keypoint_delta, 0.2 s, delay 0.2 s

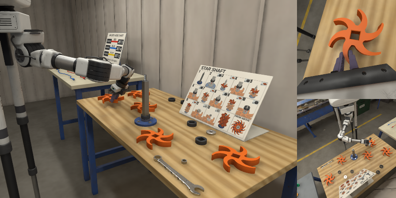R -218 400 1322, -44 85 29, 54 -1 84, 15. Base. Camera 446, 0 29 96, 100 0 0

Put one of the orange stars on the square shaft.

R510408454521497539512498509 B500500500
